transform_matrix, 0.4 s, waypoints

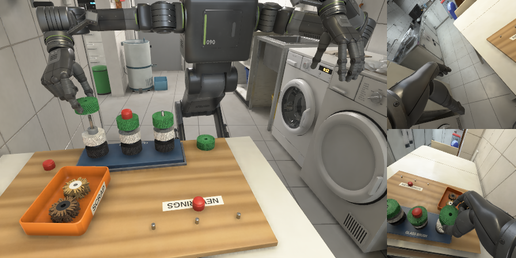R 437 -465 196, 8 33 -94, 97 -23 0, 33, tips 15 14 124, 15 79 125, 6 45 63, -11 42 56, -22 42 51. L 481 183 259, 0 0 -100, -100 0 0, 96, tips 15 12 123, 21 -106 124, 4 -106 125, -13 -107 122, -28 -104 102. Base. Camera 1007 -305 421, -85 18 -49, 20 98 1
right matrix: 0.216 0.973 0.080 0.437 0.914 -0.231 0.333 -0.465 0.342 0.001 -0.940 0.196; gripper: 0.033; thumb: 0.015 0.014 0.124; index: 0.015 0.079 0.125; middle: 0.006 0.045 0.063; ring: -0.011 0.042 0.056; little: -0.022 0.042 0.051
left matrix: 0.000 -1.000 -0.001 0.481 -1.000 0.000 0.002 0.183 -0.002 0.001 -1.000 0.259; gripper: 0.096; thumb: 0.015 0.012 0.123; index: 0.021 -0.106 0.124; middle: 0.004 -0.106 0.125; ring: -0.013 -0.107 0.122; little: -0.028 -0.104 0.102
base: 0.000 0.000 0.000

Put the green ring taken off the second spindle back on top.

right matrix: 0.216 0.973 0.080 0.437 0.915 -0.230 0.332 -0.464 0.342 0.001 -0.940 0.184; gripper: 0.017; thumb: 0.016 0.029 0.122; index: 0.016 0.064 0.123
left matrix: 0.000 -1.000 -0.001 0.481 -1.000 0.000 0.001 0.183 -0.001 0.001 -1.000 0.259
